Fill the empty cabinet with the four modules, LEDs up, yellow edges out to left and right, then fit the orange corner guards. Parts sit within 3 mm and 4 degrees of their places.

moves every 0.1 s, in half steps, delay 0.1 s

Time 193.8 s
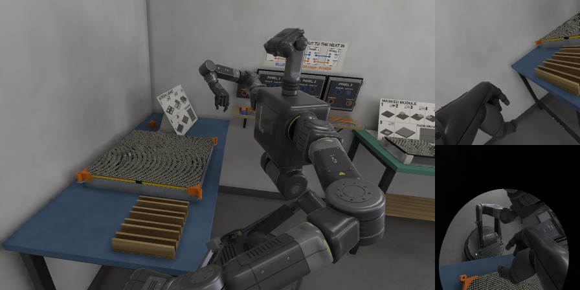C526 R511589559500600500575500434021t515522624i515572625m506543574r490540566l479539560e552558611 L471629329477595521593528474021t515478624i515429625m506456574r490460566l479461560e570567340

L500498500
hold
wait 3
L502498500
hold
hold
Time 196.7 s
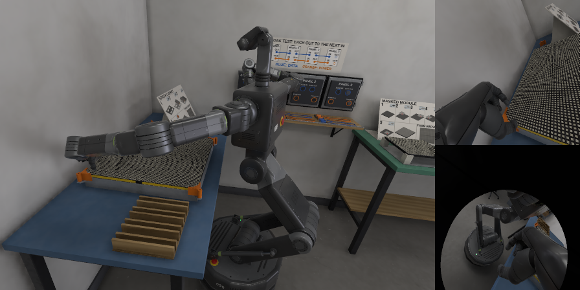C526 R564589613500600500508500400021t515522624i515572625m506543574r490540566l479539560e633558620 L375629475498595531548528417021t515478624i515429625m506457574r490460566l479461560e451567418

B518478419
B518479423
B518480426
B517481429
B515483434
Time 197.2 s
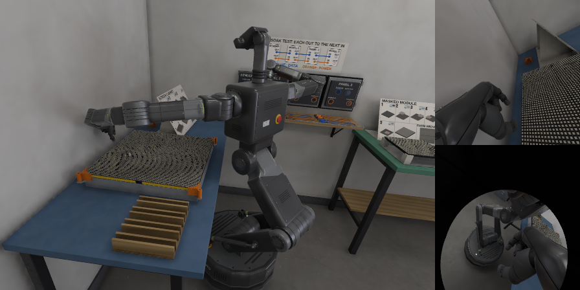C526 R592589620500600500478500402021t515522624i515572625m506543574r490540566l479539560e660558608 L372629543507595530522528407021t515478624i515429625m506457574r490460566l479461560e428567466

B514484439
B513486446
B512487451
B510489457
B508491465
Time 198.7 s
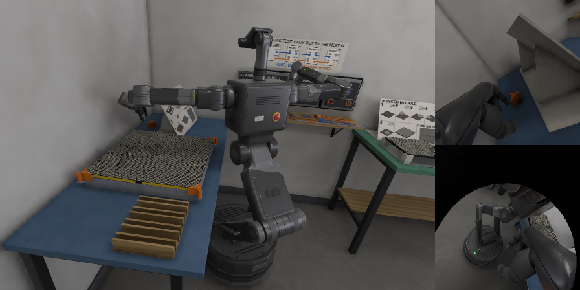C526 R620589620497600503453501412021t515522624i515572625m506543574r490540566l479539560e681558590 L389631612516595527495528404021t515478624i515429625m506457574r490460566l479461560e420571518

R472494522518488522500 L512544563e505544560
R471494524522488524500 L512540568e510546564
R470496526522486524500 L514536569e513546566
R470494526521486525500 L512524568e515540567
R470496526521488525500 L512522563e518534566
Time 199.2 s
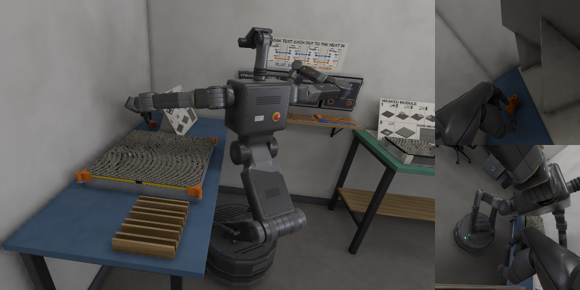C526 R612587627476595519462509408021t515522624i515572625m506543574r490540566l479539560e681559591 L392641628516595526494528404021t515478624i515429625m506457574r490460566l479461560e423582534

R470494526523488526500 L513522561e521528567
R470494526524488524500 L510520549e521524559
R471496524522488524500 L508526535e524526549
R472496522520488523500 L505532518e519526535
R475496519519488520500 L503532508
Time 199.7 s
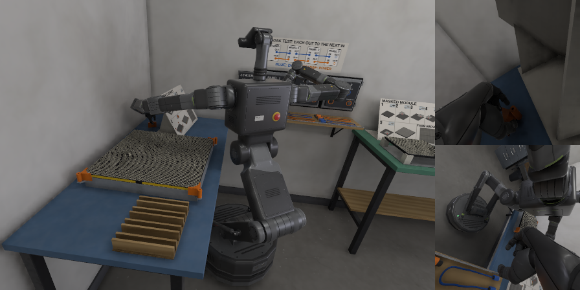C526 R603586635453582533470520407021t515522624i515572625m506543574r490540566l479539560e681560591 L395648641516595526494528404021t515478624i515429625m506457574r490460566l479461560e429589549

R480496515515492516500 L501526503
R486496511510494511500 L500518500
hold
hold
hold
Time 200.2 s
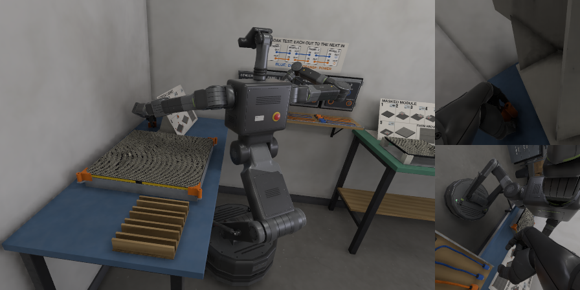C526 R599585638443573538473526407021t515522624i515572625m506543574r490540566l479539560e681560591 L395653642516595527494528404020t515478624i515429625m506457574r490460566l479461560e431591551

R498500499 L500502500
Lt500498500i500502500
Lt500496500i500504500
Li500504500
Lt500497500i500504500
Lt500497500i500504500
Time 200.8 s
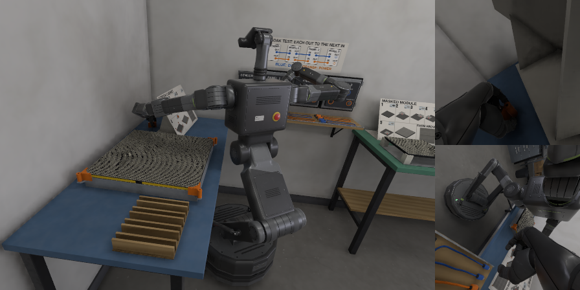C526 R599585638443573538473526407021t515522624i515572625m506543574r490540566l479539560e681560591 L395653642516595526494528404014t516474624i515433625m506457574r490460566l479461560e431591551

Li500504500
Lt499497500i500505500
Li500505500
Lt499497500i500505500
Lt500497501i500505500
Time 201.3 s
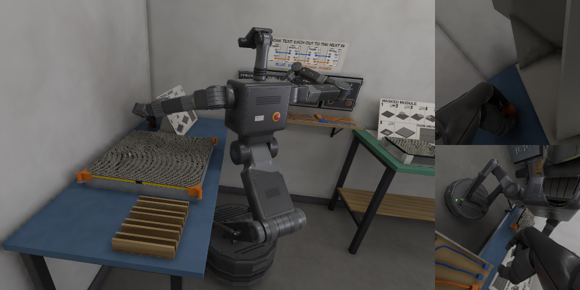C526 R599585638443573538473526407021t515522624i515572625m506543574r490540566l479539560e681560591 L395654642516595526494528404007t515470624i516440626m506457574r490460566l479461560e431591551

Lt500497500i500505500
Lt501498500i501503499
Lt501492497i502509496m500500498r500500498l500500498
Lt501491497i502510496m500500497r500500497
L499498497i501508497m500500497r500500497l501500497
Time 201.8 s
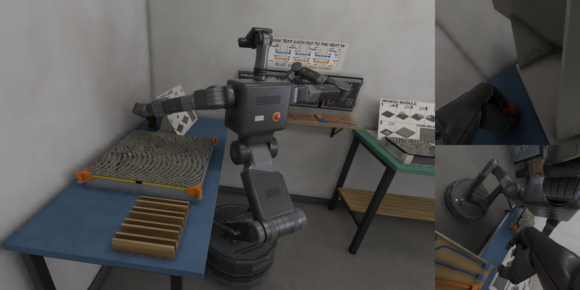C526 R599585638443573538473526407021t515522624i515572625m506543574r490540566l479539560e681560591 L395653642516595526494528404004t515468624i516443625m506456572r490460564l479460558e431591551

L500490496t501491498m500500497r500500497
L498482490m500500497r500500497l501499498
L494468475m500500497r500500497l500500498
L489458457
L485452433m500500497r500500497l500500498
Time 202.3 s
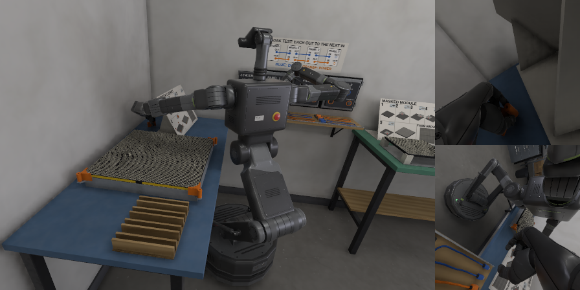C526 R599585638443573537473526407021t515522624i515572625m506543574r490540566l479539560e681560591 L394648637515595526494528404004t515468624i516443625m506456568r490460560l479460555e427588542

L485450414
L486448403t501490497i501509498m500500497r500499498l500499498
L489446402t501487496i502511497m500500497r499499498l500499498e482458401
L494446404t501485495i502513495
L499446407t502483495i503515494m500499498r500499499l500499499
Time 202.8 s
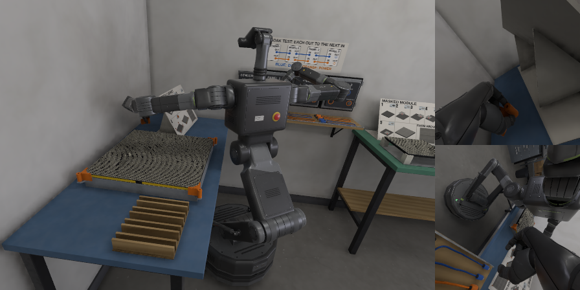C526 R599585638443573538473526407021t515522624i515572625m506543574r490540566l479539560e681560591 L391635613515595527494528404003t515468624i516444625m506456564r490459557l478459552e421578515

L512454408496500498500t502482494i503516493l500499499
L526464411494500499500t502480492i503518492r500498499
L546478416493498501500
L563486421490496502500t502479492i503519492
L578494433490494502500
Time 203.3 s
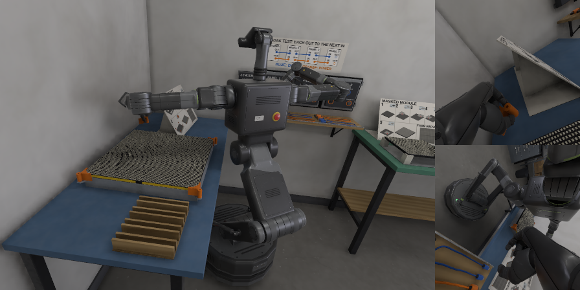C526 R599585638443573538473526407021t515522624i515572625m506543574r490540566l479539560e681560591 L399627589513597522496523403000t515465623i519446625m506455563r490457556l478458551e425568490

L588496449490494502500
L599498467488496501500t506483494i495517492
L605498483488496501500t509483494i494517491e521478465
L609500489488494503500e516484475
L609502494488494501500t512481493i502518492
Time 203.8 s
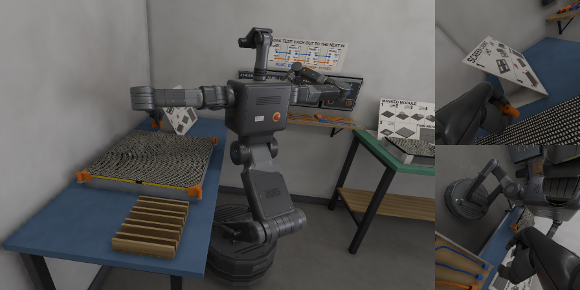C526 R599585638443573538473526407021t515522624i515572625m506543574r490540566l479539560e681561591 L425627580510599513500513401000t511465623i516446625m506455563r490457556l478458551e432560477

L609500503490494502500
R499500502 L607506512490496502500
L603506530491496500500
L599508544494496499500
L594510553496496500500
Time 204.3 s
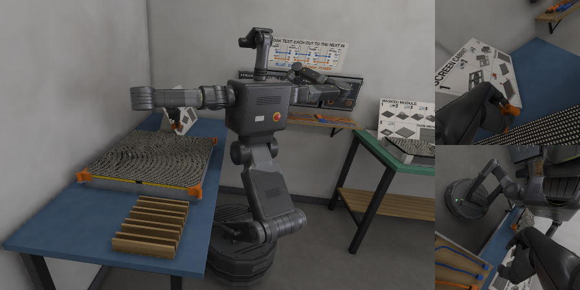C526 R599585638443573538473526407021t515522624i515572625m506543574r490540566l479539560e681561591 L453628584508600506504505400000t514465623i517445625m506455563r490457556l478458551e428564484

L591514556496498500500
L584528557496498500500t508483494i502515494
L573542556t508485495i502513495e484572610
L554556554t505491498i500508498e496564598
L541560550i500508497
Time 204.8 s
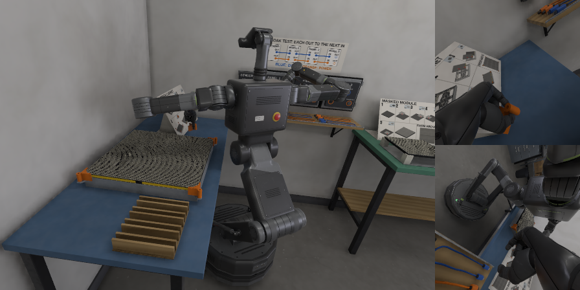C526 R599585638443573538473526407021t515522624i515572625m506543574r490540566l479539560e681561591 L473637598507600503506503400001t517465624i517444626m506455563r490457556l478458551e422581510

L529554538t503489497i501511496
L518536524t503487496i502513495
L507518512t503484494i503515494
Lt502491497i501508497
hold
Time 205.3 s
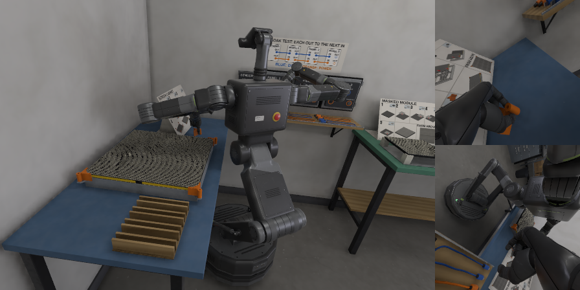C526 R599585638443573538473526407021t515522624i515572625m506543574r490540566l479539560e681561591 L478645604507600503505503400001t517465624i517444626m506455563r490457556l478458551e424589519

hold
hold
L500506500500500504500
L500514500502500510500
L503524499503500512500
L501528498502500514500
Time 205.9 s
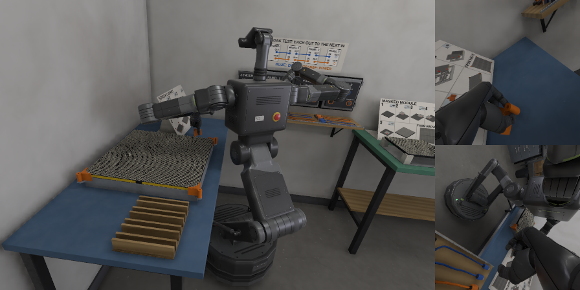C526 R599585638443573538473526407021t515522624i515572625m506543574r490540566l479539560e681561591 L478647604503600504505504400001t517466624i516444625m506455563r490457556l478458551e424592520

L500528500502500514500
L500524500502500510500t501491497
L500514500
L498508499
hold
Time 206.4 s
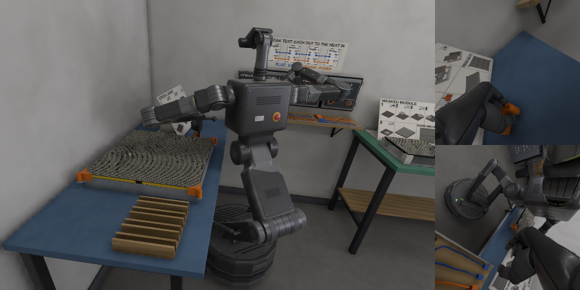C526 R599585638443573538473526407021t515522624i515572625m506543574r490540566l479539560e681561591 L478653604495600506505506400001t517466624i516444625m506455563r490457556l478458551e426595521

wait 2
Lt501495499i501505499
Lt501500500i500501500
Lt500501500i500499500
Lt500501500i500498500
Lt500502500
Lt500503500i500497500
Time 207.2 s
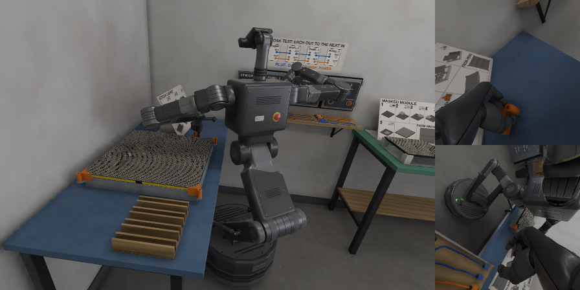C526 R599585638443573538473526407021t515522624i515572625m506543574r490540566l479539560e681561591 L478653604495600506505506400004t517468624i516442626m506455563r490457556l478458551e426595521

Lt499509500i499490499m500501504r500500503l500501503
Lt499511500i499487499r500501504
Lt499507500m500501507r500502507l501502505
Lm500500505l500501503
Lm500500506r500499503l500500503
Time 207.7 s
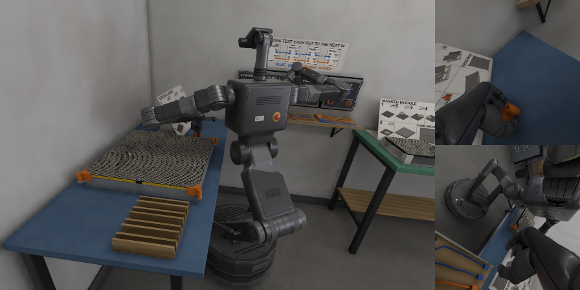C526 R599585638443573538473526407021t515522624i515572625m506543574r490540566l479539560e681561591 L478653604495600506505506400020t515478624i515429625m506457569r490459562l478460555e426595521

Lm500500502r500500502l500500502
Lm500500502r500500502
L499498502501500494500m500500502l500500501
L497498501500498487500r500501501l501500501
L496496500499498479500r500501501
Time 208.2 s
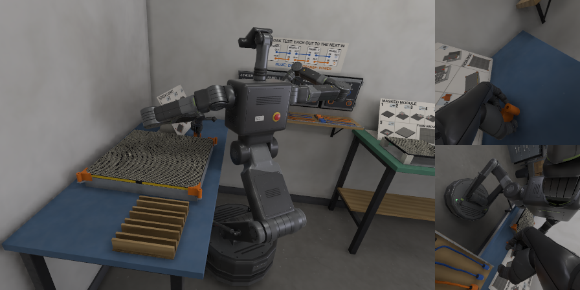C526 R599585638443573538473526407021t515522624i515572625m506543574r490540566l479539560e681561591 L478653604498600506505506400021t515479624i515428625m507457574r490459565l478460558e426595520

L496496500499498473500
L496494500501498470500l500501501
L496496498500498467500
L496496498500498467500
L496494500500498467500
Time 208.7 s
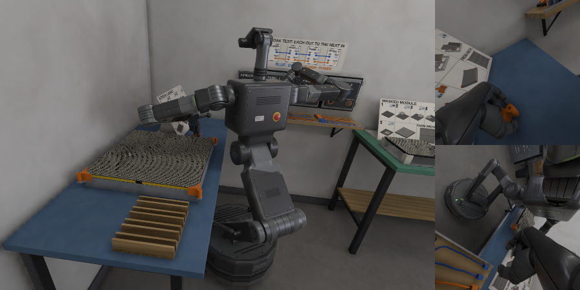C526 R599585638443573538473526407021t515522624i515572625m506543574r490540566l479539560e681561591 L478652604523597505508503400021t515479624i515428625m507457574r490460566l479461559e424590513

L496494500500500467500
L496496500500498467500
L496498500498498471500
L497498501498498475500
L497496501500500482500
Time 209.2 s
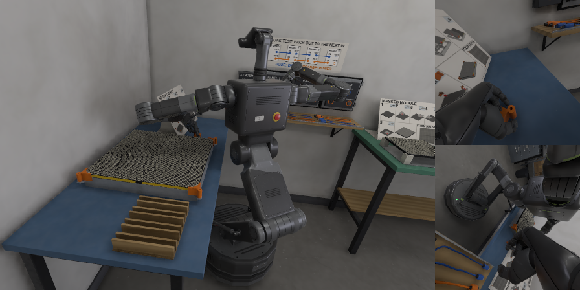C526 R599585638443573538473526407021t515522624i515572625m506543574r490540566l479539560e681561591 L479651604549587505510500401021t515479624i515428625m507457574r490460566l479461559e423586510

L498498499501500489500
hold
hold
hold
Lt500495500i500503500
hold
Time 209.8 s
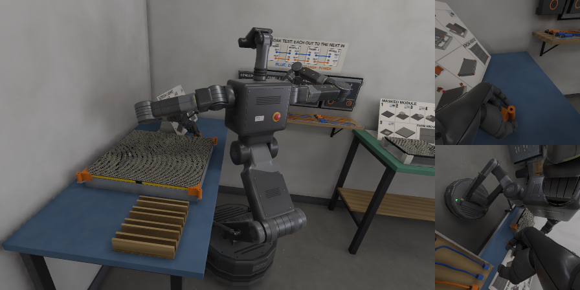C526 R599585638443573538473526407021t515522624i515572625m506543574r490540566l479539560e681561591 L479651604554584505510500401021t515478624i515428625m507457574r490460566l479461559e423586510

Li500503500
Lt500496500i500503500
Li500503500
Lt500496500i500503500
Lt500496500i500503500
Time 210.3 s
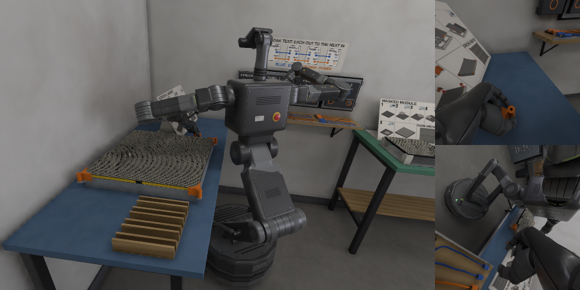C526 R599585638443573538473526407021t515522624i515572625m506543574r490540566l479539560e681561591 L479651604554584505510500401012t516471624i515433625m507457574r490460566l479461559e423586510

Li500503500
Lt500497500i500503500
Lt499496500i500503500
Li500503500
Lt500498500i500504500
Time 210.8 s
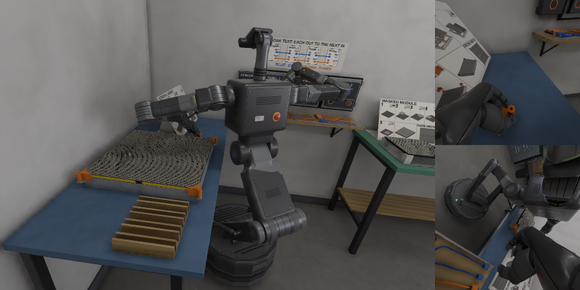C526 R599585638443573538473526407021t515522624i515572625m506543574r490540566l479539560e681561591 L479651604554584505510500401005t515467624i516437625m507457574r490460566l479461559e423586510

Lt500497499i500503499
Lt501491497i501508497m500500497r500500497l500499498
Lt501488496i501510496l501500497
Lm500500497r500500497l501499497
L499496502t501489496i502511497m500500497r500500497l501499498
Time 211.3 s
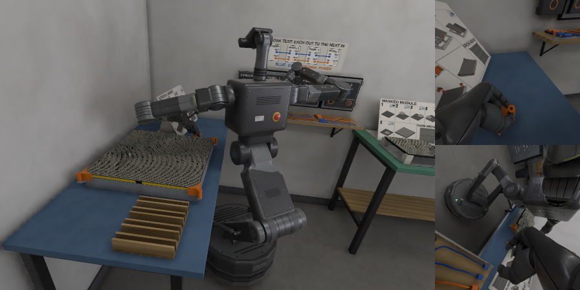C526 R599585638443573538473526407021t515522624i515572625m506543574r490540566l479539560e681561591 L479651604554584505510500401002t515465624i516439625m507456572r490460563l479461557e423586510

L499490502t501488496m500500497r500500497l500500498
L500476500m500500497r500500497l500500498
L498460499i502512496m500500497r500500497l500500498
L496442494t501487496i502513496m500500497l500499498
L494430484m500500497r500499498l500499498
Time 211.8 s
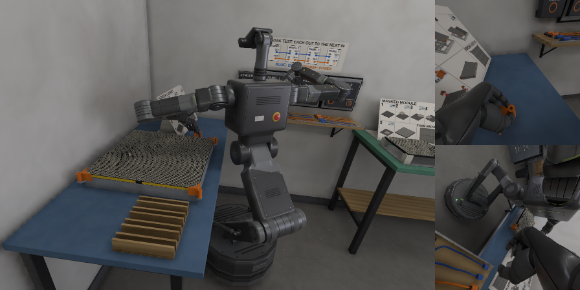C526 R599585638443573538473526407021t515522624i515572625m506543574r490540566l479539560e681561591 L479644604554584505510500401002t515464624i516439625m507456567r490460559l479460554e423582508

L491426476i502514495m500500497l500499498
L489434471t502485495i502515495r499499498
L489444471t502483494i502517494m500499498r499499499l500499499
L492462474t502481493i503519493
L494476484r500498499
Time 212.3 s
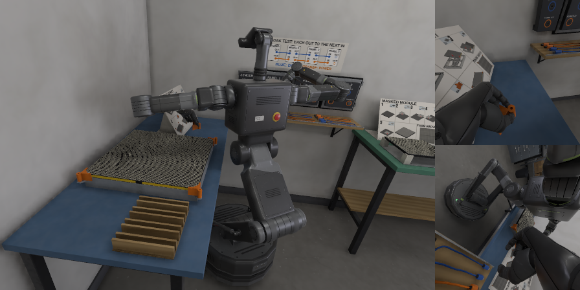C526 R599585638443573538473526407021t515522624i515572625m506543574r490540566l479539560e681561591 L477628597554584506511500401001t515464624i516440625m507455563r490459557l478458551e423573498

Lt502480492i503519492
hold
hold
hold
hold
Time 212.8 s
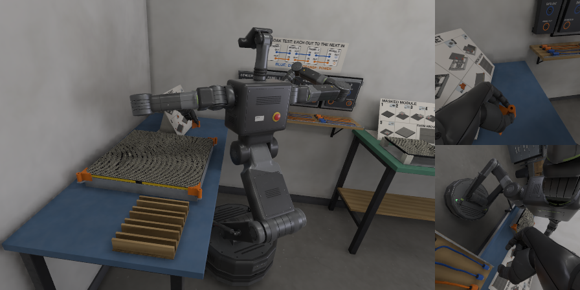C526 R599585638443573538473526407021t515522624i515572625m506543574r490540566l479539560e681561591 L476626595554584505510500401001t515464624i516440625m507455563r490457556l478458551e423572497

L497500501
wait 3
L484500492500494500500
L468498483500486500500
L446496468499478502500
L430494456499472502500
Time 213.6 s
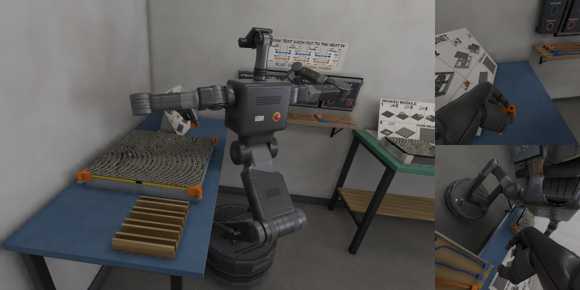C526 R599585638443573538473526407021t515522624i515572625m506543574r490540566l479539560e681561591 L472626593554584509517500401001t515464624i516440625m507455563r490457556l478458551e425569490

L416492448500466500500
L411494445500462500500e542452425
L411494449499462502500e542458434
L418494459499462502500e536468451
L429496469499462502500
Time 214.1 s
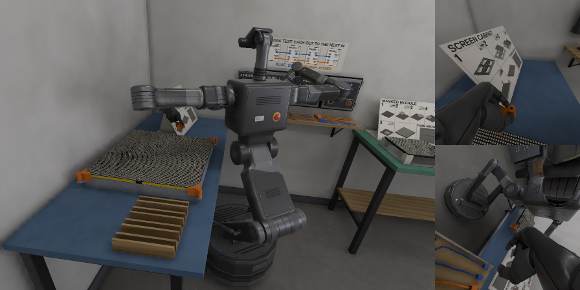C526 R599585637443573538473526407021t515522624i515572625m506543574r490540566l479539560e681561591 L450624580547585525547500412001t515464624i516440625m507455563r490457556l478458551e435556472

L437496479499462502500
L441498484499462502500
L444498487499460502500
L448498489499460502500
L450498490499462502500
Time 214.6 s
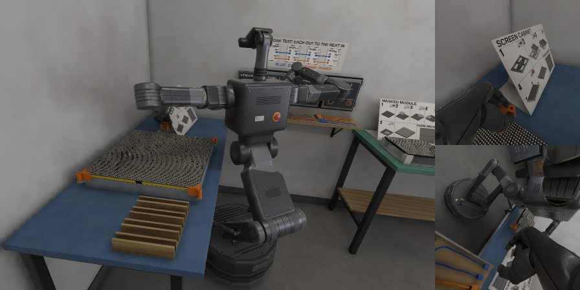C526 R599585638443573538473526407021t515522624i515572625m506543574r490540566l479539560e681561591 L433624575535585539575500433001t515464624i516440625m507455563r490457556l478458551e440556467

L447498491499460502500
L447498491500460500500
L449498491500462500500
L450498490497462501500
L449498491497462501500
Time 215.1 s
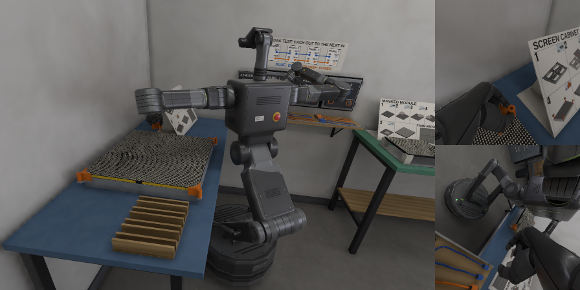C526 R599585638443573538473526407021t515522624i515572625m506543574r490540566l479539560e681561591 L419624573519585549593501463001t515464624i516440625m507455563r490457556l478458551e440559466

L449500491499460502500
L449500491499460502500
L449498491497462501500
L448496493497462501500
L450498494497460501500
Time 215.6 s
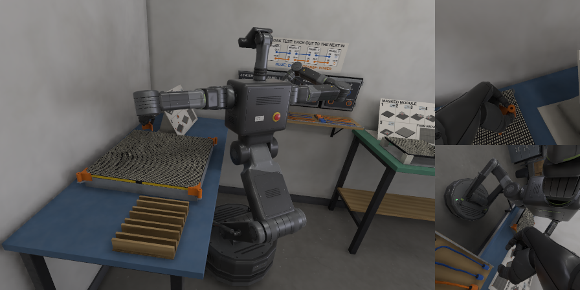C526 R599585638443573538473526407021t515522624i515572625m506543574r490540566l479539560e681561591 L405623570500586551600501497001t515464624i516440625m507455563r490457556l478458551e436562470

L451500497500462500500
L450500503500462500500
L451500519497462501500
L453500535497460501500
L453502549497462501500
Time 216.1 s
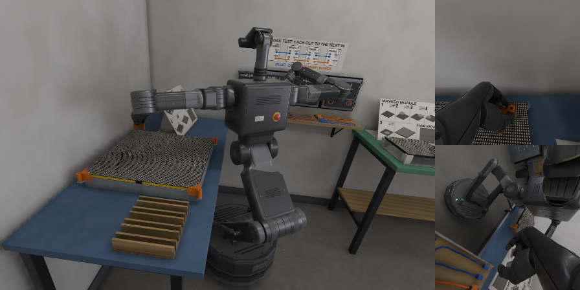C526 R599585637443573538473526408021t515522624i515572625m506543574r490540566l479539560e681561591 L391623572483587547595502532001t515464624i516440625m507455563r490457556l478458551e428565483

L455502554498462499500
L458500556498464499500
L463502551497466501500e476510595
L471500539499474502500e484500576
L478500527499484502500e491500551
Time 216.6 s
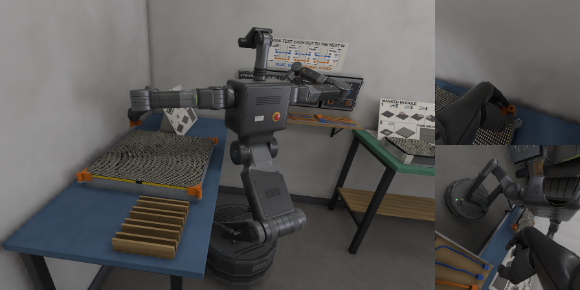C526 R599585638443573538473526407021t515522624i515572625m506543574r490540566l479539560e681561591 L380624584469587538580502561001t515464624i516440625m507455563r490457556l478458551e421568507

L490500513500492500500e496502527
Le499502506
L500498500
L500498500
hold
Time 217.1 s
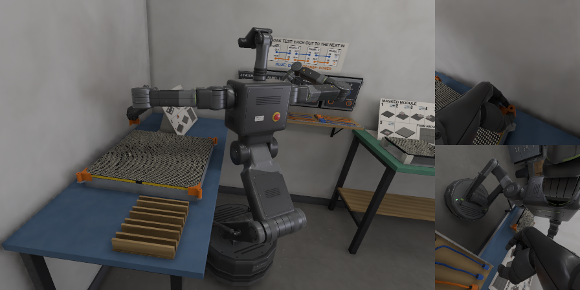C526 R599585638443573538473526407021t515522624i515572625m506543574r490540566l479539560e681561591 L378624587467587536576502565001t515464624i516440625m507455563r490457556l478458551e421569510

hold
hold
L502498501
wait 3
L500508500
L500520500
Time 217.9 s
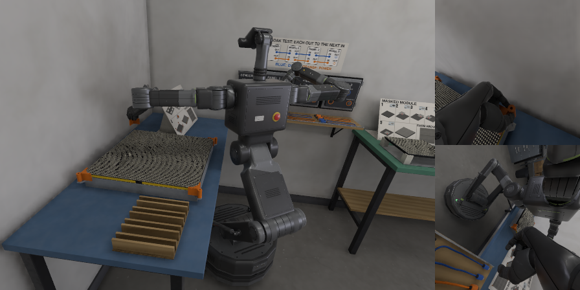C526 R599585638443573538473526407021t515522624i515572625m506543574r490540566l479539560e681561591 L378624587467587536576502565001t515464624i516440625m507455563r490457556l478458551e421569510

L503532499
L503536499
L503534499
L503530499
L502520496
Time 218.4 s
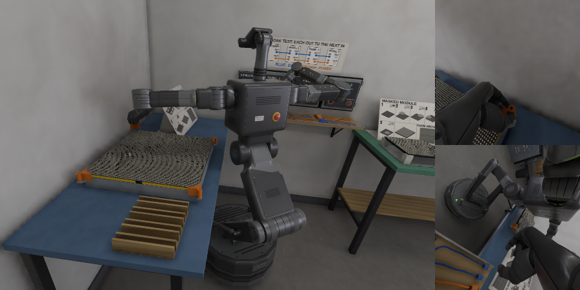C526 R599585638443573538473526407021t515522624i515572625m506543574r490540566l479539560e681561591 L379633587467587536576502565001t515464624i516440625m507455563r490457556l478458551e421571511

L502512496499500502500
L502506496
hold
hold
hold
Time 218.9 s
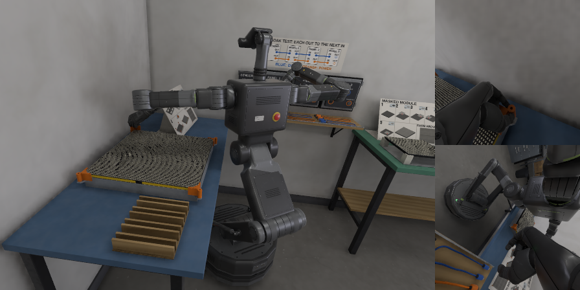C526 R599585638443573538473526407021t515522624i515572625m506543574r490540566l479539560e681561591 L379635586466587536576503565001t515464624i516440625m507455563r490457556l478458551e421572511

L500500500
hold
L502504501
L502506501
L502512501
L500516500501500498500
L500520500t503480493
L500520500
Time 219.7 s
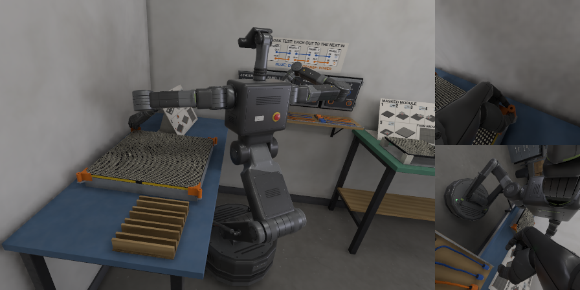C526 R599585638443573538473526407021t515522624i515572625m506543574r490540566l479539560e681561591 L379638586467587536576502565001t515464624i516440625m507455563r490457556l478458551e421573511

L500516500500502500500
L500512500
hold
hold
Lt502485495i503515495
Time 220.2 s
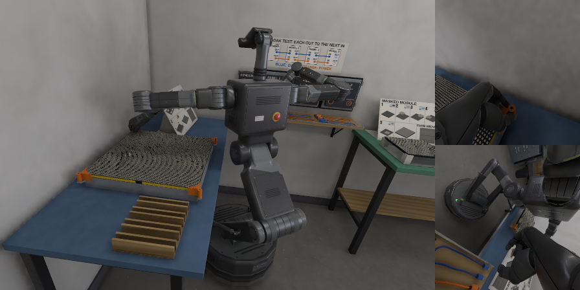C526 R599585638443573538473526407021t515522624i515572625m506543574r490540566l479539560e681561591 L379642586467587537577502564002t516464625i516439625m507455563r490457556l478458551e421574512

Lt501495499i501505499
Lt500501500i500499500
Lt500501500
Lt500502500i500499500
Lt500502500i500498500
L499498502t500507500i500494500m500500502r500501501l500501501
Lt499512500i499490500r500501502l500500503
Li499493500m500502507r500502506l500501504
Lm500502508r500501504l501502506
